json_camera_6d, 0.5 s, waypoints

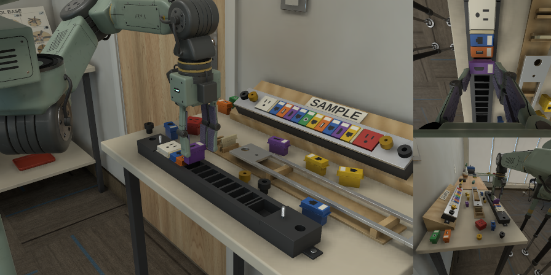R -19 13 858, 2 92 40, 80 -26 55, 44. Base. Camera 438, -2 -92 -40
{"arm": {"position": [-0.019, 0.013, 0.858], "rotation": [-0.604, -0.310, 0.734, 0.796, -0.257, 0.548], "gripper": 0.044}, "base": [0.000, 0.000, 0.000]}

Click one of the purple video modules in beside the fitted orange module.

{"arm": {"position": [-0.018, 0.030, 0.866], "rotation": [-0.604, -0.310, 0.734, 0.797, -0.257, 0.547], "gripper": 0.034}, "base": [0.000, 0.000, 0.000]}
